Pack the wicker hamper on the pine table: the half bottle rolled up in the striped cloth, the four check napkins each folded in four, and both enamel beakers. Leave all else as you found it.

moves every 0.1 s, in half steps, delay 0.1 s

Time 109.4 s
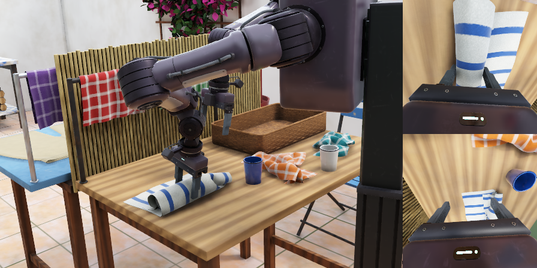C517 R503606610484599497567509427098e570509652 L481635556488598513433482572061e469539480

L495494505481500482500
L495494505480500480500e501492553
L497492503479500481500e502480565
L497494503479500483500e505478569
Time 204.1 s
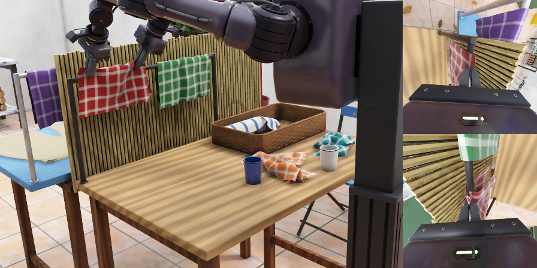C517 R439553642446581521557554438003e553497627 L406553609464585539442447562003e467496516

R509494496 L507494494500500500506
R509496496498500499506 L507494494
R507494496 L507492496
R507492496500500500500 L506490499
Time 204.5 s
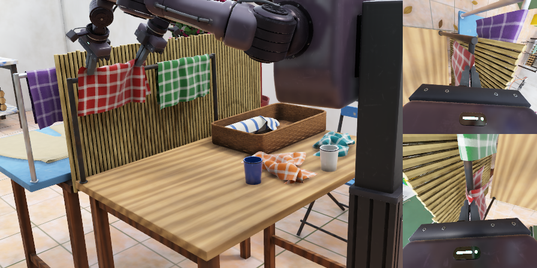C517 R440552641446582520557553438002e553496627 L407552609464585539442447562002e467495515

hold
L506496499
R504498499
hold
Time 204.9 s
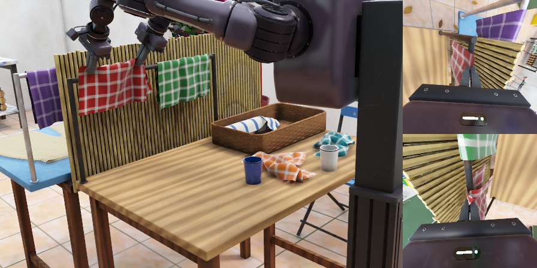C517 R441552641446582520557553438002e553496627 L407552608464585539442447562002e467495515

L504500499
hold
R506498499
R506496499
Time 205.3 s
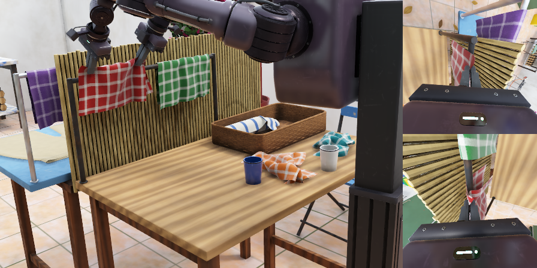C517 R441552641446582520557553438002e553496627 L407552608464585539442447562002e467495514

R506496499
hold
hold
hold
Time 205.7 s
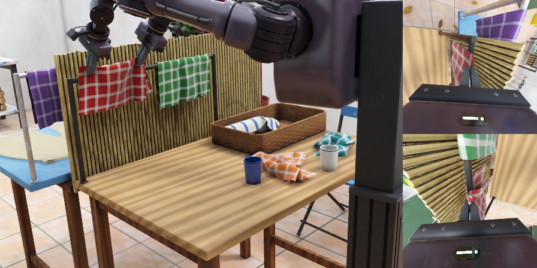C517 R441551641446582520557553438002e554495628 L407552609464585539442447562002e467495514

hold
hold
hold
hold
